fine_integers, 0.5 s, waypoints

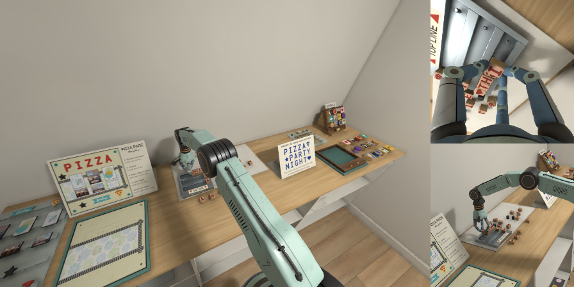R 666 104 66, -2 2 -100, 100 -2 -2, 19, tips 0 -34 147, 8 5 146, -7 5 146. Base. Camera 49 177 736, 73 -30 -62, -38 -93 0
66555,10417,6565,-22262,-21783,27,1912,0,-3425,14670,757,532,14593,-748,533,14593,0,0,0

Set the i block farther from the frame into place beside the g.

66543,10406,5402,-22265,-21787,18,448,0,-2576,14426,580,5,14387,-534,-5,14360,1,3,0
